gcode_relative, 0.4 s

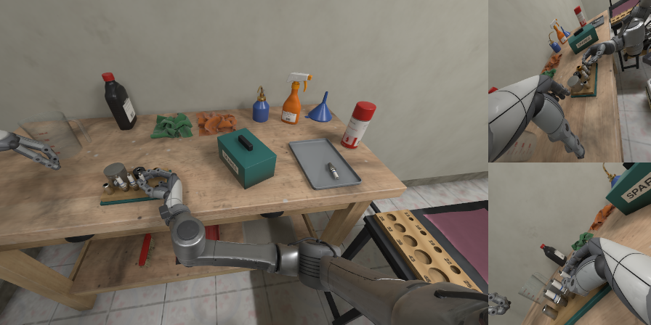R 563 224 226, 44 90 2, 90 -44 4, 7, tips 17 40 134, 25 62 135, 7 62 135, -12 47 60. L 539 474 302, 1 0 -100, -58 82 -1, 104, tips 9 10 133, 25 -112 135, 6 -113 135, -11 -113 131. Base. Head -8 42. Camera 136 -9 647, 73 -10 -67, -14 -99 0

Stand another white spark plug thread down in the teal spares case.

T1 G91 G1 X-0.2 Y0.0 Z-3.3 A0.0 B0.0 C0.0 S0.0
T1 M100 (middle) -0.1 0.3 1.3
